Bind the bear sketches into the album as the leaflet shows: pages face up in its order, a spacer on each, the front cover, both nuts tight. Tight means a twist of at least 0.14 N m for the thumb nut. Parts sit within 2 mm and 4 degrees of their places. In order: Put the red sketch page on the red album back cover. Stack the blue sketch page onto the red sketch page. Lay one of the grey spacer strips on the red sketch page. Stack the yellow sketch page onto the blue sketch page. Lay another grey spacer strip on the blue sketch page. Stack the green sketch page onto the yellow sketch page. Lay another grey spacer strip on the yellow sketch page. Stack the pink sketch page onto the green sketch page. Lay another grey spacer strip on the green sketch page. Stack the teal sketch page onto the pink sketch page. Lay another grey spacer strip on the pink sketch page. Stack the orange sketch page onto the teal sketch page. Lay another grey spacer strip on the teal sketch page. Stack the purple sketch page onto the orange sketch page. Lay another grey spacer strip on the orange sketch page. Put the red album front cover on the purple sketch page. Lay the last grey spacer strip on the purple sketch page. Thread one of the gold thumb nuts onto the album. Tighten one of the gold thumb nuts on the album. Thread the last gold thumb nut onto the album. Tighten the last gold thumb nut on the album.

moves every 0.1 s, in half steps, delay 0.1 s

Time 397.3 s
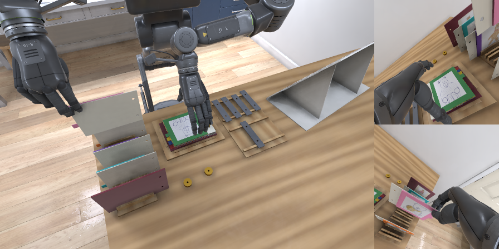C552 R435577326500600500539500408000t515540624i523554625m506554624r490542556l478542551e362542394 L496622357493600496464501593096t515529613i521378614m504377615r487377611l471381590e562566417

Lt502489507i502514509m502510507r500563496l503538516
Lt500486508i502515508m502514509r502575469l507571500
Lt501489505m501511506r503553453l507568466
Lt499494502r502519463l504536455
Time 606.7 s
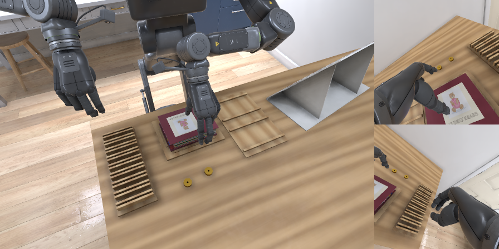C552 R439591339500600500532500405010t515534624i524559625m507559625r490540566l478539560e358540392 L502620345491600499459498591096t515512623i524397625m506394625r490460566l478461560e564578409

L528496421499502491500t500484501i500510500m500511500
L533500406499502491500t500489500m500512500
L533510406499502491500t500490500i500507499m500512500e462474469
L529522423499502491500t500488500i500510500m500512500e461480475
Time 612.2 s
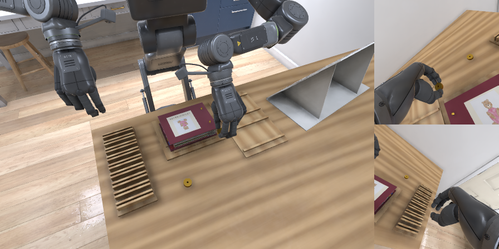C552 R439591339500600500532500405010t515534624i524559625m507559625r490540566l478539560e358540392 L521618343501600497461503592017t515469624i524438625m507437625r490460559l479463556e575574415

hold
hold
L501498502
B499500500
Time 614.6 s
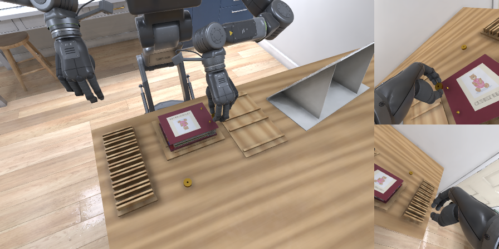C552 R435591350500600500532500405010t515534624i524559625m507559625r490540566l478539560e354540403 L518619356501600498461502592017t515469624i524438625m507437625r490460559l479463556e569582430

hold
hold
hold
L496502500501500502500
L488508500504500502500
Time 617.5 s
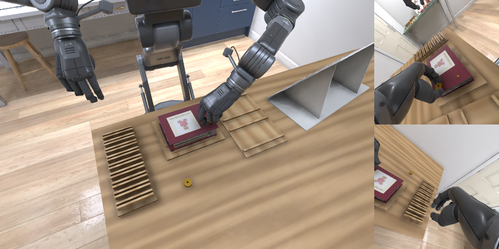C552 R435591351500600500532500405010t515534624i524559625m507559625r490540566l478539560e354540404 L515624356499600499597501525015t517468624i523438625m506437625r490458557l478459552e572573426

L500500500500606500500e408466425
L500498500500604500500t497484495
L500498500500598500500
L501498502500574500500i499507498
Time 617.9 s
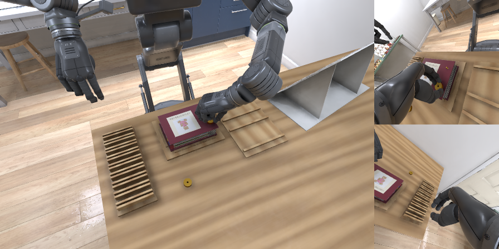C552 R435591350500600500532500405010t515534624i524559625m507559625r490540566l478539560e354540403 L515624356498600501588502453015t516468624i523439624m506437625r490457556l478458551e551566412

L499498503500534500500
hold
hold
hold
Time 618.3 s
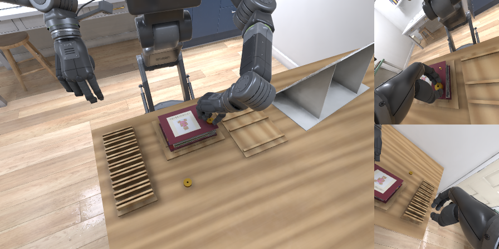C552 R435591350500600500532500405010t515534624i524559625m507559625r490540566l478539560e354540403 L515624356498600501575502433015t515469624i524439624m506437625r490457556l478458551e545564410

Lt499488496i499504499m500507497
Lt499489497i499503500
Lt499487496i499504499
Lt499493498i500502499m500504498
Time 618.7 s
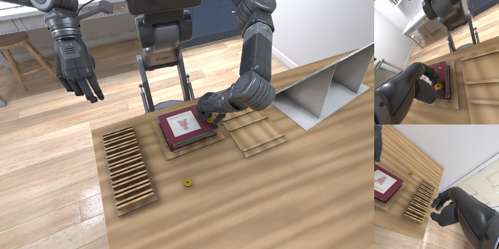C552 R435591350500600500532500405010t515534624i524559625m507559625r490540566l478539560e354540403 L515624356499600501575502433016t515469624i523439625m507437625r490457556l478458551e545564410

L499498503500498500500t500499500i500500499m500501500
L499498503500480500500t500501500i500499500m500499500
L501498502500444500500t500501500i500498500m500498500e577520532
L501500502498416501500t499501500i500498500m500498500
L502498503499398503500t500502500i500498500m500497500
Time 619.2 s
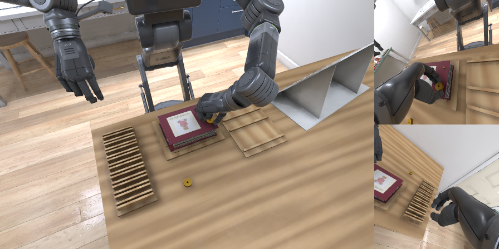C552 R435591350500600500532500405010t515534624i524559625m507559625r490540566l478539560e354540403 L514624356499600500593501463021t515472624i524436625m507435625r490457556l478458551e558568416

L502496503499388503500i500498500e606524575
L502496503499396503500
L500496504499406503500t500501500i500498500m500499500r500500503l500501503
L499498503498414501500r500501504
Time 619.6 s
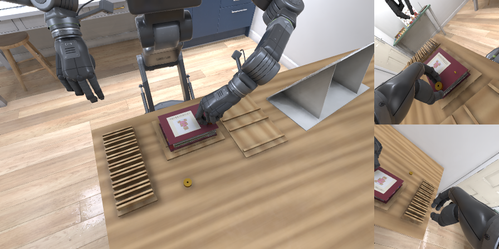C552 R435591350500600500532500405010t515534624i524559625m507559625r490540566l478539560e354540404 L515624356499600500593501537025t515473624i524434625m507433625r490457557l478459552e577571429

L499498503498418501500t500501500i500498501r500502507l501502506
L499498503498420501500l500501503e518510524
L499498503500420500500r500499503l500500503
L501498502500414500500r500500502l500500502
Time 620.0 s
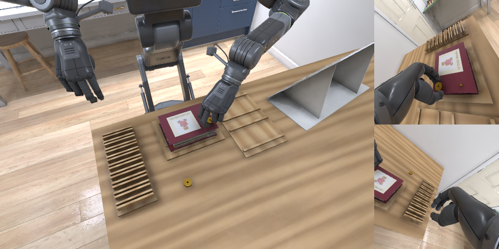C552 R435591350500600500532500405010t515534624i524559625m507559625r490540566l478539560e354540404 L514624356500600499557501582027t515474624i524432626m507432625r490459563l478460557e581573434

L502496499498410501500r500500502
L502498499498404501500
L500498500500394500500r500501501l501500501
L500498500500382500500e417540458
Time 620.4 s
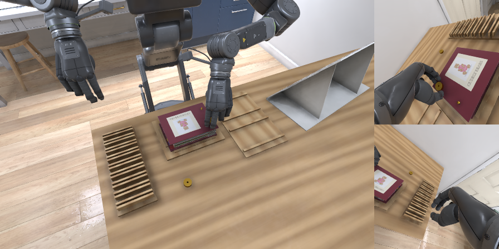C552 R435591350500600500532500405010t515534624i524559625m507559625r490540566l478539560e354540403 L514624356500600498490502599027t515474624i524432626m507432625r490459565l478460559e573581433

L502498499500380500500
L501498502501406497500
L502498503502452496500l500501500
L503500505
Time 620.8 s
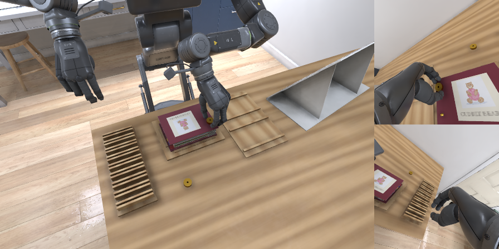C552 R435591350500600500532500405010t515534624i524559625m507559625r490540566l478539560e354540403 L514624355501600498432503574027t515474624i524432626m507432625r490460566l479461559e558586426

hold
hold
hold
L501498502500500500500
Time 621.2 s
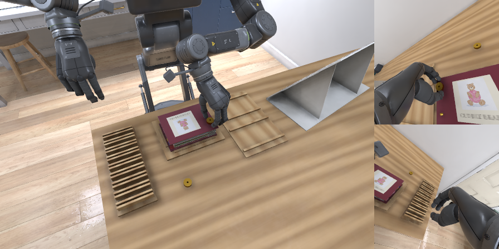C552 R435591350500600500532500405010t515534624i524559625m507559625r490540566l478539560e354540403 L515624356502600498432502573027t515474624i524432626m507432625r490460566l479461559e558586425

L498498501
hold
L501500502
hold
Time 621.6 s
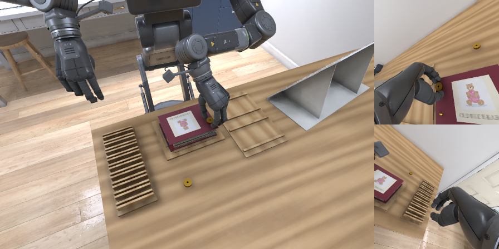C552 R435591350500600500532500405010t515534624i524559625m507559625r490540566l478539560e354540403 L514624356502600498432502573027t515474624i524432626m507432625r490460566l479461559e557586425

hold
L501498502500502500500t500497500i500504500m499503500
L502498503500504500500t500495500i500506500m499505500
L502498503500504500500t500495500i500506500m500505500
L502498503500512500500t500497499i500502499m500501499
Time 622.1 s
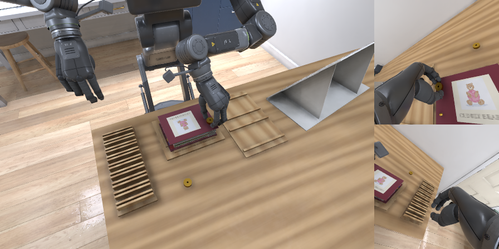C552 R435591350500600500532500405010t515534624i524559625m507559625r490540566l478539560e354540403 L514624356502600498433502574021t515472625i524437626m506436625r490460566l479461559e558586426

L501500502500550500500t501489497i499505498m500503498r500499498l500499499e548484517
L503500501501592502500t501483494i499508497m500506497r500500497l501500497
L504498502501614502500t502479493i498510497m500509497r500500497l501499497
L504496502498614501500t502475490i498512496m499511496r500500497e580460537
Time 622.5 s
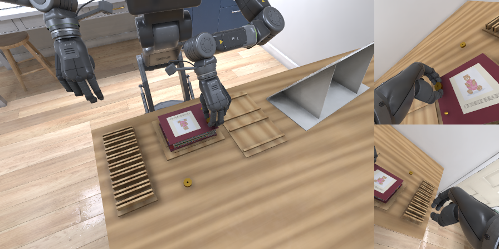C552 R435591350500600500532500405010t515534624i524559625m507559625r490540566l478539560e354540403 L514625356501600499473501596017t516469624i524438625m506437624r490460563l479461557e572582431

L504496502498606501500r500500497l500500498
L503498501498596501500t501476491i498513496m499512495r500500497l500500498e547446511
L503498501499588503500t500478492r500500497l500500498
L504496500499580503500i498511496m500510496r500499497l500499498
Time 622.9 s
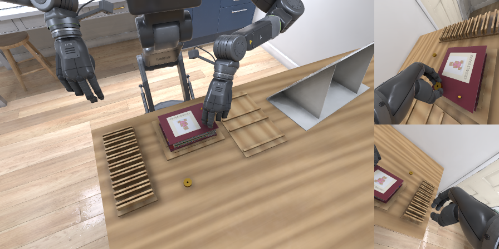C552 R435591350500600500532500405010t515534624i524559625m507559625r490540566l478539560e354540404 L514625356500600499546501589015t516468624i524439625m505438624r490460560l479460554e582571434

L504496500499576503500t500480493i498510496m501509496l500499498
L504496500498578501500t499483495i499508497m501508497l500499498
L503496498498580501500t499484495m500507497r499499499
L502498499500586500500t499484495l500499499
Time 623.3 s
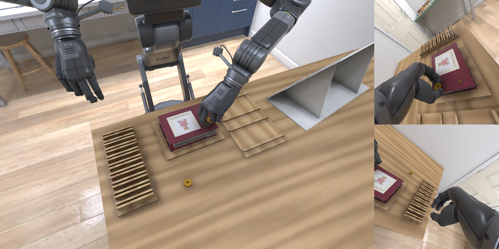C552 R435591350500600500532500405010t515534624i524559625m507559625r490540566l478539560e354540404 L514625356499600499587501550016t516469624i524439625m506437625r490459557l478459552e579569430

L502498499500594500500t498485495i498507498r500499499
L502498499501606502500m500507498r500499499
L500498500501610502500r500499499e393470423
L500496500501602502500t499484495i499509497m500508497r500499499
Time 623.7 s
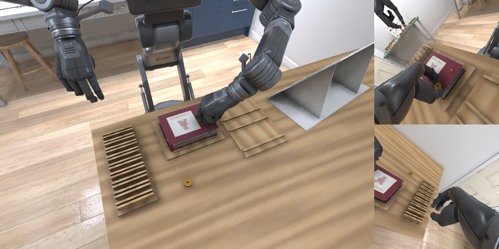C552 R435591351500600500532500405010t515534624i524559625m507559625r490540566l478539560e354540403 L515625356498600501598502481016t516469624i523439625m506437625r490458556l478458551e562567417

L500496500500592500500
L498496501500558500500
L497496502500522500500
Lt499485495i498507498
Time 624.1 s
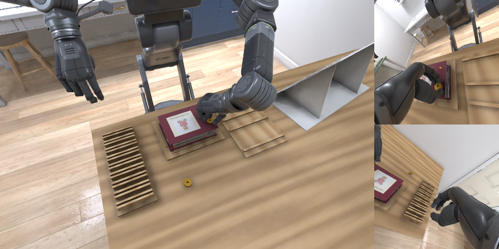C552 R435591350500600500532500405010t515534624i524559625m507559625r490540566l478539560e354540403 L515625356498600502575502434016t516469624i524439625m506437625r490457556l478458551e545563409

hold
hold
hold
hold
